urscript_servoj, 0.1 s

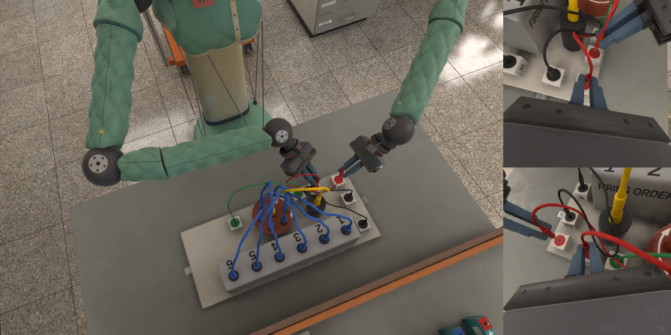R joints 70 29 -91 114 -152 64 67, 737 102 948, 62 36 -70, 50 -86 0, 10. L joints 82 58 -102 105 -60 41 -59, 747 202 947, 6 -71 -70, -100 -9 1, 11. Torso joints 755. Base. Camera 1082 -183 1952, -42 10 -90, 35 93 -6
servoj([1.2166, 0.5037, -1.5893, 1.9981, -2.6580, 1.1234, 1.1641]) # right
rq_move(232) # right
servoj([1.4277, 1.0114, -1.7779, 1.8320, -1.0423, 0.7099, -1.0336]) # left
rq_move(230) # left
set_torso([0.755])
set_base([0.000, 0.000, 0.0000])

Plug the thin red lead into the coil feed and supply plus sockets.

servoj([1.2159, 0.5077, -1.5890, 1.9985, -2.6578, 1.1204, 1.1617]) # right
rq_move(255) # right
servoj([1.4284, 1.0094, -1.7784, 1.8333, -1.0448, 0.7082, -1.0297]) # left
rq_move(254) # left
